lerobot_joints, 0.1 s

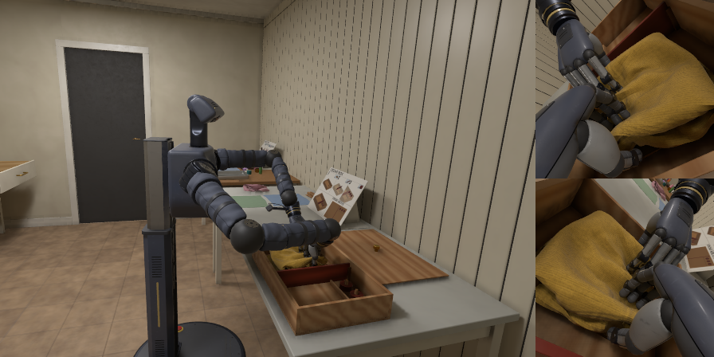R joints 56 59 -66 92 116 -69 -80, 485 -237 54, 5 14 -99, -15 98 13, 44, tips 15 17 125, 21 76 125, 4 76 126, -12 73 122, -28 76 110. L joints 92 14 -116 99 65 -23 25, 463 -118 54, 10 -11 -99, -21 97 -13, 43, tips 15 -17 124, 21 -76 125, 4 -75 125, -13 -75 122, -28 -77 110. Torso joints 663. Base. Camera 180 -1316 605, 12 97 -21, 99 -11 4
{"right_j1.pos": 56.2, "right_j2.pos": 59.2, "right_j3.pos": -65.8, "right_j4.pos": 91.6, "right_j5.pos": 116.1, "right_j6.pos": -68.6, "right_j7.pos": -80.4, "right_grip.pos": 46, "right_thumb_x.pos": 14.7, "right_thumb_y.pos": 17.4, "right_thumb_z.pos": 124.8, "right_index_x.pos": 20.7, "right_index_y.pos": 76.3, "right_index_z.pos": 125.3, "right_middle_x.pos": 4.0, "right_middle_y.pos": 76.3, "right_middle_z.pos": 125.5, "right_ring_x.pos": -12.5, "right_ring_y.pos": 72.9, "right_ring_z.pos": 121.9, "right_little_x.pos": -28.4, "right_little_y.pos": 76.2, "right_little_z.pos": 109.7, "left_j1.pos": 92.3, "left_j2.pos": 13.8, "left_j3.pos": -115.8, "left_j4.pos": 99.3, "left_j5.pos": 64.7, "left_j6.pos": -22.5, "left_j7.pos": 25.0, "left_grip.pos": 45, "left_thumb_x.pos": 14.7, "left_thumb_y.pos": -17.2, "left_thumb_z.pos": 124.3, "left_index_x.pos": 20.5, "left_index_y.pos": -76.1, "left_index_z.pos": 125.4, "left_middle_x.pos": 4.0, "left_middle_y.pos": -74.9, "left_middle_z.pos": 125.1, "left_ring_x.pos": -13.4, "left_ring_y.pos": -74.9, "left_ring_z.pos": 122.4, "left_little_x.pos": -28.4, "left_little_y.pos": -76.9, "left_little_z.pos": 109.7, "t1.pos": 663.0, "forward.pos": 0.0, "left.pos": 0.0, "turn_left.pos": 0.0}

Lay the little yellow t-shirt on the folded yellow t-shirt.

{"right_j1.pos": 56.4, "right_j2.pos": 59.3, "right_j3.pos": -65.8, "right_j4.pos": 91.6, "right_j5.pos": 115.8, "right_j6.pos": -68.7, "right_j7.pos": -80.3, "right_grip.pos": 46, "right_thumb_x.pos": 15.5, "right_thumb_y.pos": 17.1, "right_thumb_z.pos": 124.7, "right_index_x.pos": 21.1, "right_index_y.pos": 76.7, "right_index_z.pos": 125.7, "right_middle_x.pos": 3.8, "right_middle_y.pos": 76.4, "right_middle_z.pos": 125.8, "right_ring_x.pos": -12.9, "right_ring_y.pos": 76.5, "right_ring_z.pos": 121.3, "right_little_x.pos": -27.8, "right_little_y.pos": 79.2, "right_little_z.pos": 109.0, "left_j1.pos": 92.7, "left_j2.pos": 13.7, "left_j3.pos": -115.9, "left_j4.pos": 99.4, "left_j5.pos": 65.2, "left_j6.pos": -22.9, "left_j7.pos": 24.8, "left_grip.pos": 51, "left_thumb_x.pos": 14.9, "left_thumb_y.pos": -16.6, "left_thumb_z.pos": 124.2, "left_index_x.pos": 20.9, "left_index_y.pos": -83.3, "left_index_z.pos": 123.2, "left_middle_x.pos": 4.1, "left_middle_y.pos": -77.1, "left_middle_z.pos": 125.5, "left_ring_x.pos": -12.4, "left_ring_y.pos": -76.9, "left_ring_z.pos": 121.4, "left_little_x.pos": -27.8, "left_little_y.pos": -78.8, "left_little_z.pos": 109.0, "t1.pos": 663.0, "forward.pos": 0.0, "left.pos": 0.0, "turn_left.pos": 0.0}
